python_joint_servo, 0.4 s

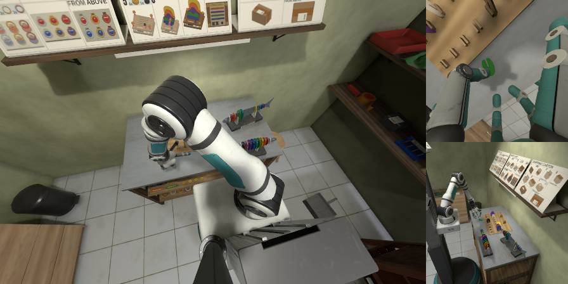R joints -50 38 119 -38 19 -85, 406 338 84, 24 -2 -97, -96 16 -24, 48, tips 0 -33 147, 112 -37 130, 19 25 147, -18 25 147, -112 -36 130. Torso joints 766. Base. Head -14 59. Camera 7 173 896, 50 -13 -86, -24 -97 0
arm.servo_j([-0.874, 0.670, 2.069, -0.660, 0.325, -1.483])
arm.gripper.move(0.048)
arm.move_thumb(0.000, -0.033, 0.147)
arm.move_index(0.112, -0.037, 0.130)
arm.move_middle(0.019, 0.025, 0.147)
arm.move_ring(-0.018, 0.025, 0.147)
arm.move_little(-0.112, -0.036, 0.130)
torso.move(0.766)
base.move(0.000, 0.000, 0.000)
head.move(-0.243, 1.032)

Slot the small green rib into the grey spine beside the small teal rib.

arm.servo_j([-0.792, 0.763, 1.926, -0.229, 0.391, -1.857])
arm.gripper.move(0.051)
arm.move_thumb(0.000, -0.034, 0.147)
arm.move_index(0.113, -0.037, 0.129)
arm.move_middle(0.020, 0.027, 0.147)
arm.move_ring(-0.020, 0.027, 0.147)
arm.move_little(-0.113, -0.037, 0.129)
